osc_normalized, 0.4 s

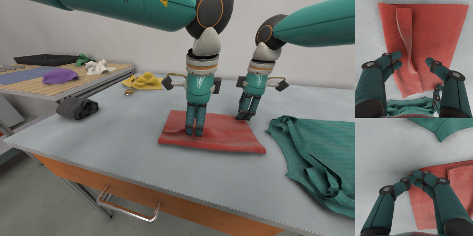R 583 -112 175, 0 1 -100, -100 0 0, 0, tips 0 -4 145, 12 6 145, -12 7 146. L 463 36 206, 14 -1 -99, 99 1 14, 50, tips 0 34 146, 12 -33 147, -12 -33 147. Base. Head 14 35. Camera 193 22 410, 79 20 -58, 25 -97 0

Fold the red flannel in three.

[0.000, 0.000, 0.000, 0.000, 0.000, 0.000, 1.00, 0.000, 0.000, 0.000, 0.000, 0.000, 0.000, 0.000, 0.000, 0.000, 0.044, 0.016, -0.079, 0.000, 0.000, 0.000, 0.21, 0.000, 0.000, 0.000, 0.000, 0.000, 0.000, 0.000, 0.000, 0.000, 0.000, 0.000, 0.000, 0.000, 0.000]
